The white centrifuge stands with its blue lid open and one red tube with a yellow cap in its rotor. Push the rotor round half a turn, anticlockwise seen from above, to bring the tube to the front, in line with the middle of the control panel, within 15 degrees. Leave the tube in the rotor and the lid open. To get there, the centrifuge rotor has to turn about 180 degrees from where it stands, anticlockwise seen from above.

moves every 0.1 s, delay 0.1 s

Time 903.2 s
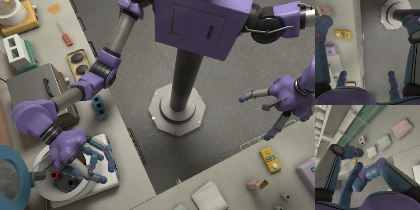C570 R458675256570544444479588543147t500473677i474500613m500640660r470500679 L604685313500600500406500534195t500610679i610500679m500390679r390500679

R513497499
R504499500
hold
hold
Rt500475502i534500547m500421520r482500500
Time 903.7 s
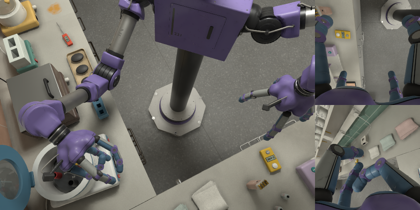C570 R463673255570544444479588542147t500473677i474500613m500640660r470500679 L603685313500600500406500534195t500610679i610500679m500390679r390500679

Rt500463503i581500563m500436519r473500500
Rt500459502i592500558m500450511r463500501
Rt500465501i590500527m500500499r459500501
Rt500465500i564500507m500521500r458500501
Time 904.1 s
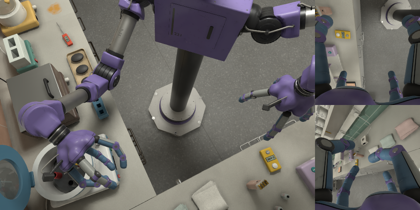C570 R463673255571544444479588542124t500435680i548500677m500578679r441500680 L604685313500600500406500534195t500610679i610500679m500390679r390500679

Rt500463500i545500501m500525501r460500500
Rt500472499i525500499r474500499
Ri515500498m500512499r485500498
Rt500498499i508500498m500507499r492500498
